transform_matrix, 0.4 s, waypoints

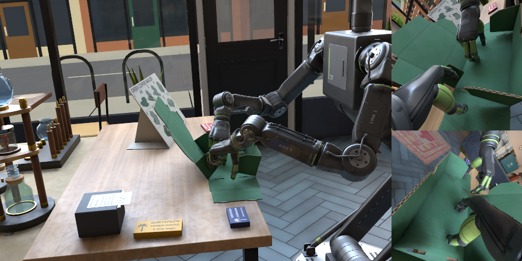R 512 -36 798, 14 0 -99, 14 99 2, 68, tips 14 4 124, 23 87 125, 7 88 125, -10 41 64, -21 39 58. L 527 131 818, 14 -13 -98, -66 73 -19, 70, tips 15 -5 124, 24 -89 125, 6 -90 125, -10 -41 66, -22 -39 60. Base. Camera 641 1320 1329, -3 -96 -29, -100 5 -7
right matrix: -0.980 0.139 0.142 0.512 0.140 0.990 0.001 -0.036 -0.140 0.021 -0.990 0.798; gripper: 0.068; thumb: 0.014 0.004 0.124; index: 0.023 0.087 0.125; middle: 0.007 0.088 0.125; ring: -0.010 0.041 0.064; little: -0.021 0.039 0.058
left matrix: -0.740 -0.657 0.141 0.527 -0.672 0.729 -0.133 0.131 -0.015 -0.193 -0.981 0.818; gripper: 0.070; thumb: 0.015 -0.005 0.124; index: 0.024 -0.089 0.125; middle: 0.006 -0.090 0.125; ring: -0.010 -0.041 0.066; little: -0.022 -0.039 0.060
base: 0.000 0.000 0.000

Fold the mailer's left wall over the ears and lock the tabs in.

right matrix: -0.981 0.138 0.138 0.512 0.140 0.990 0.003 -0.036 -0.136 0.023 -0.990 0.791; gripper: 0.067; thumb: 0.016 0.006 0.124; index: 0.023 0.089 0.125
left matrix: -0.686 -0.726 -0.060 0.521 -0.687 0.672 -0.279 0.194 0.242 -0.150 -0.959 0.826; middle: 0.007 -0.090 0.125; little: -0.021 -0.039 0.060
